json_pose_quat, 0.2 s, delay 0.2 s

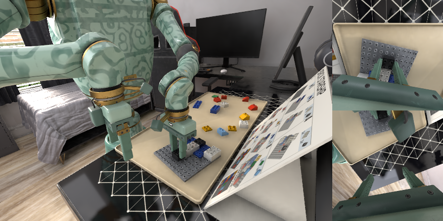R 401 -199 136, -1 0 -100, 99 -10 -1, 80. L 438 -34 40, 0 -1 -100, -99 10 0, 30. Base. Camera 730 -321 372, -69 59 -42, 67 74 -7
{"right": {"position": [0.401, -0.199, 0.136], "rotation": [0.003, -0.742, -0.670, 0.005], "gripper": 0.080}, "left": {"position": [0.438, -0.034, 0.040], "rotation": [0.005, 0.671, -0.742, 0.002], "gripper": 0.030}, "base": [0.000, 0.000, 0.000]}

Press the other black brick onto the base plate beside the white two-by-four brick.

{"left": {"position": [0.438, -0.034, 0.030], "rotation": [0.005, 0.670, -0.742, 0.001], "gripper": 0.020}}
